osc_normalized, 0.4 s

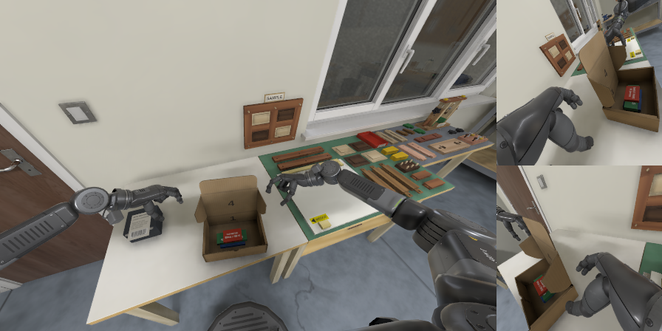R 462 -185 171, -37 65 -67, 88 48 -1, 63, tips 15 8 124, 24 85 125, 6 86 125, -10 40 66, -21 39 60. L 451 214 192, 0 -30 -95, -68 70 -22, 66, tips 15 -6 124, 24 -87 126, 6 -87 125, -10 -40 66, -22 -39 60. Base. Camera 75 -13 708, 73 -11 -67, -15 -99 0

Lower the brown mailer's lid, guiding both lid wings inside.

[0.000, 0.000, 0.000, 0.000, 0.000, 0.000, -0.32, 0.000, 0.000, 0.000, 0.000, 0.000, 0.000, 0.000, 0.000, 0.000, 0.000, 0.000, 0.000, 0.000, 0.000, 0.000, 0.047, -0.061, 0.039, -0.421, -0.069, -0.095, -0.38, 0.000, 0.000, 0.000, 0.000, 0.000, 0.000, 0.000, 0.000, 0.000, 0.000, 0.000, 0.000, 0.000, 0.000, 0.000, 0.000, 0.000, 0.000]
